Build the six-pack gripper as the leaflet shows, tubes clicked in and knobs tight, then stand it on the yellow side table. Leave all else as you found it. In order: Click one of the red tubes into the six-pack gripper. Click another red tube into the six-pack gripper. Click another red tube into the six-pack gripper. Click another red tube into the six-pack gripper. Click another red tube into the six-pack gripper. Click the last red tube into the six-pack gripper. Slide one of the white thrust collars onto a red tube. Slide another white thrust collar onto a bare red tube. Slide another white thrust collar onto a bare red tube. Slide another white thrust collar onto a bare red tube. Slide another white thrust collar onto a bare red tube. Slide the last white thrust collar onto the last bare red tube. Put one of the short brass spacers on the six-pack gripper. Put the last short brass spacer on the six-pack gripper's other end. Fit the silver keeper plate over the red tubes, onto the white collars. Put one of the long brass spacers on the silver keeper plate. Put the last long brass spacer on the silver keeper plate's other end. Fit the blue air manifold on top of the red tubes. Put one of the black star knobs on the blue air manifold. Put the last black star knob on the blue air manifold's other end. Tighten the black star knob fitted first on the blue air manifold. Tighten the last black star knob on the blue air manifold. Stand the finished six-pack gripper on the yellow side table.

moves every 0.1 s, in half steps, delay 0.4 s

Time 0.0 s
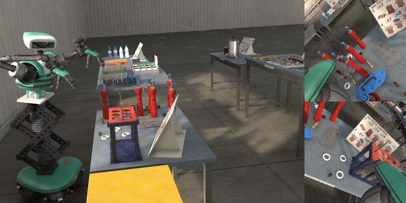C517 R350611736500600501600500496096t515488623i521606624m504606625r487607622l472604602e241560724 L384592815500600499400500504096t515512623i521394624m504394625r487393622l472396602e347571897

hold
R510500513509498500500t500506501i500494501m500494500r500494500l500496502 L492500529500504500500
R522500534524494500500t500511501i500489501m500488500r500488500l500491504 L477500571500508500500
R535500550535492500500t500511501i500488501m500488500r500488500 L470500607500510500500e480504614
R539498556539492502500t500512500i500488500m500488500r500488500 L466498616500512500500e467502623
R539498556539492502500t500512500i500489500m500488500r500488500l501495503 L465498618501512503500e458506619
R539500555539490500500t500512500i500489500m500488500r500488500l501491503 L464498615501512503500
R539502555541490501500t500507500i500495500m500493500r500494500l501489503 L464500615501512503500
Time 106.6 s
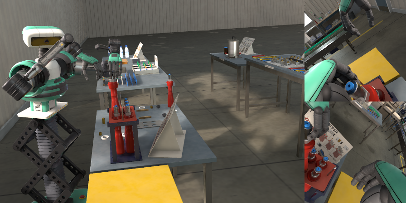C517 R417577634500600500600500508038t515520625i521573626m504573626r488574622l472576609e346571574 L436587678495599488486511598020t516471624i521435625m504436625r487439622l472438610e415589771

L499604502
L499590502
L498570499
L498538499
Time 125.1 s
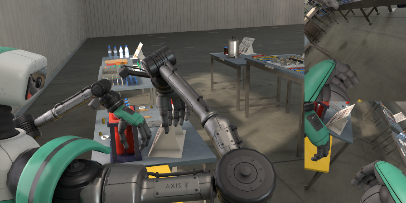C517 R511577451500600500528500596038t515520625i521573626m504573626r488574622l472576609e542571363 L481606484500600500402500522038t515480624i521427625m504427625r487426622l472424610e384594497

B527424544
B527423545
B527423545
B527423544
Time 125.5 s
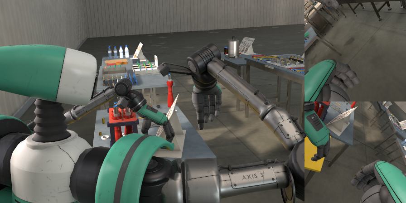C517 R532577455500600500518500598038t515520625i521573626m504573626r488574622l472576609e567571370 L499606485500600500401500512038t515480624i521427625m504427625r487426622l472424610e398594489

B527424543
B526426543
B525428542
B524430540
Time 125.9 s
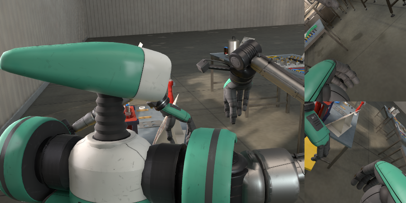C517 R558577465500600500504500600038t515520625i521573626m504573626r488574622l472576609e609571387 L521606489500600500400500498038t515480624i521427625m504427625r487426622l472424610e423594479

B523432539
B523434538
B522437536
B520441534
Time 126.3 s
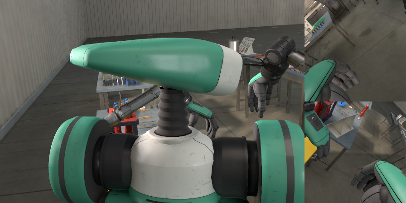C517 R579577475500600500492500600038t515520625i521573626m504573626r488574622l472576609e638571404 L539606495500600500401500486038t515480624i521427625m504427625r487426622l472424610e443594473

B519445532
B517448530
B516452527
B514457524
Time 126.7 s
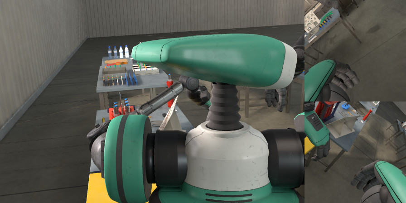C517 R596577486500600500482500598038t515520625i521573626m504573626r488574622l472576609e662571421 L555606502500600500403500476038t515480624i521427625m504427625r487426622l472424610e461594471

B513462522
B511467519
B509472516
B507477513
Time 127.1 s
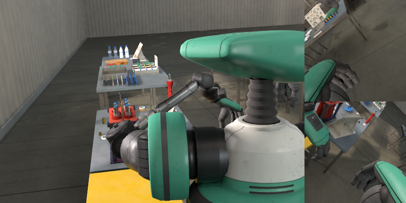C517 R608577496500600500475500597038t515520625i521573626m504573626r488574622l472576609e679571436 L566606508500600500405500469038t515480624i521427625m504427625r487426622l472424610e475594470

B505482510
B504487507
hold
B501497502
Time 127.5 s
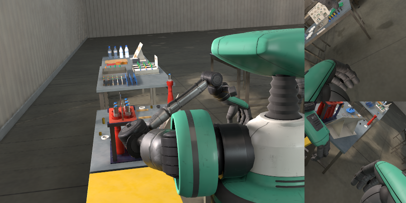C517 R615577502500600500470500595038t515520625i521573626m504573626r488574622l472576609e689571446 L572606513500600500407500464038t515480624i521427625m504427625r487426622l472424610e483594470

B502497502
B504494504
B506491505
B508488506
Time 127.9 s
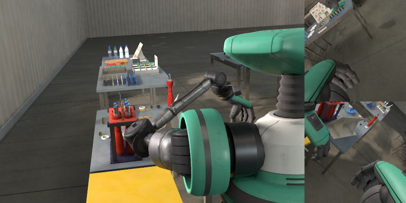C517 R617577504500600500469500595038t515520625i521573626m504573626r488574622l472576609e692571448 L574606514500600500407500463038t515480624i521427625m504427625r487426622l472424610e485594470

B510484508
B512481510
B515477512
B517475514
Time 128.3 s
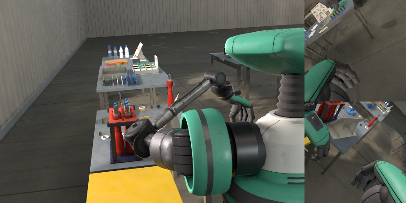C517 R618577506500600500468500595038t515520625i521573626m504573626r488574622l472576609e693571451 L575606516500600500407500462038t515480624i521427625m504427625r487426622l472424610e487594471

B519471516
B521469517
B523465518
B524463520
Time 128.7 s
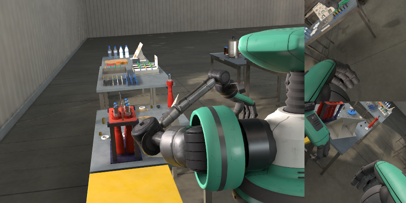C517 R623577514500600500465500594038t515520625i521573626m504573626r488574622l472576609e701571463 L580606522500600500409500459038t515480624i521427625m504427625r487426622l472424610e494594475

B526459522
B529457523
B531454525
B532453526
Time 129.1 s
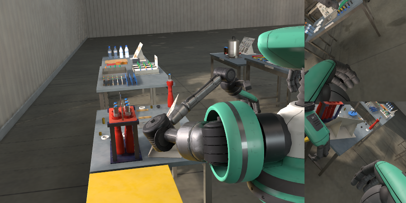C517 R629577525500600500461500592038t515520625i521573626m504573626r488574622l472576609e708571474 L585606531500600500411500455038t515480624i521427625m504427625r487426622l472424610e500594479

B533450527
B535448528
B537445530
B538444531
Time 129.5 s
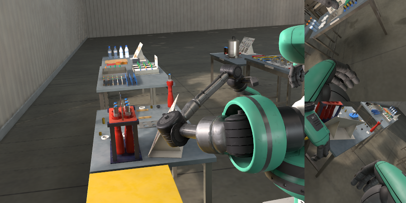C517 R637577541500600500455500589038t515520625i521573626m504573626r488574622l472576609e719571495 L593606544500600500414500449038t515480624i521427625m504427625r487426622l472424610e511594486

B539441532
B540440533
B542438533
B543437534
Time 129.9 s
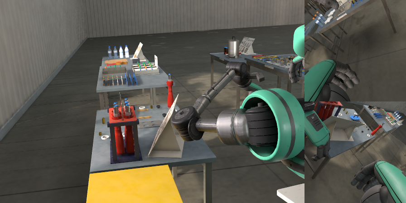C517 R647577564500600500447500585038t515520625i521573626m504573626r488574622l472576609e733571529 L603606564500600500419500442038t515480624i521427625m504427625r487426622l472424610e528594500

B544436535
B544435536
B545434536
B545433537
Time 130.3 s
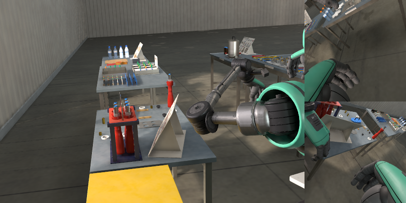C517 R655577589500600500439500580038t515520625i521573626m504573626r488574622l472576609e744571562 L611606584500600500424500434038t515480624i521427625m504427625r487426622l472424610e542594514

B546432537
B547431537
B547431537
B547431538
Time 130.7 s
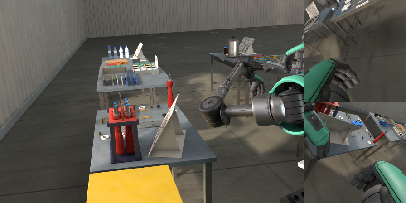C517 R660577616500600500432500573038t515520625i521573626m504573626r488574622l472576609e751571598 L617606607500600500431500427038t515480624i521427625m504427625r487426622l472424610e555594530

B547431538
B547431538
B547432537
B546432537
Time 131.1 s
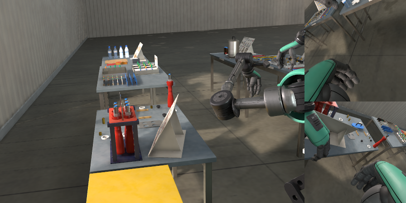C517 R663577642500600500425500566038t515520625i521573626m504573626r488574622l472576609e755571627 L621606629500600500438500421038t515480624i521427625m504427625r487426622l472424610e565594544

B546433537
B545433537
B545434536
B544435535
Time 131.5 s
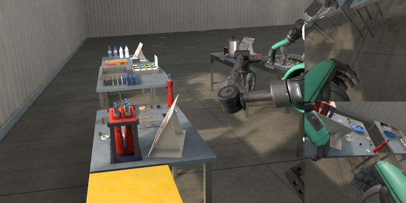C517 R663577674500600500418500557038t515520625i521573626m504573626r488574622l472576609e756571675 L622606657500600500448500415038t515480624i521427625m504427625r487426622l472424610e578594568

B544436534
B543437534
B541439533
B540441533
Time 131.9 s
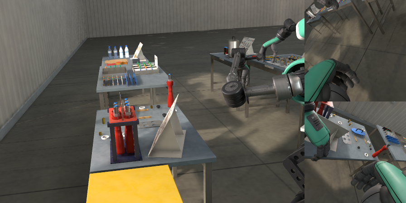C517 R660577702500600500413500549038t515520625i521573626m504573626r488574622l472576609e752571712 L621606680500600500457500410038t515480624i521427625m504427625r487426622l472424610e586594588

B539442531
B537444530
B536446529
B535449529
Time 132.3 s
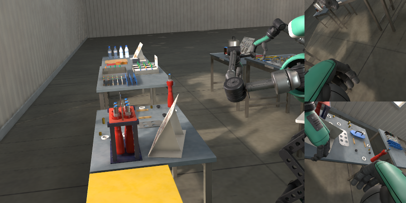C517 R654577728500600500409500540038t515520625i521573626m504573626r488574622l472576609e746571746 L618606703500600500465500406038t515480624i521427625m504427625r487426622l472424610e592594607

B533451527
B531453525
B529455524
B528458523
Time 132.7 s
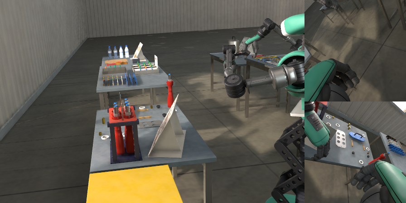C517 R648577750500600500405500533038t515520625i521573626m504573626r488574622l472576609e737571776 L614606721500600500473500404038t515480624i521427625m504427625r487426622l472424610e595594624

B526461521
B524464519
B522467518
B520469517
